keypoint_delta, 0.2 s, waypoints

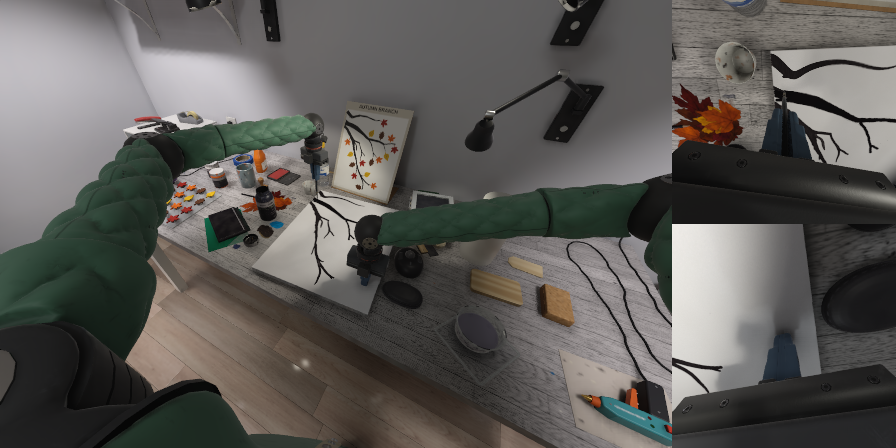R 89 612 430, 0 100 0, 91 0 -41, 0. L -86 505 880, 0 100 -1, 77 -1 -64, 7. Base. Head 21 41. Camera 1401, 0 66 75, 100 0 0

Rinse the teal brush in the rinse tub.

R500503500496500502505500498 L494502505492500506503499498 B500500500
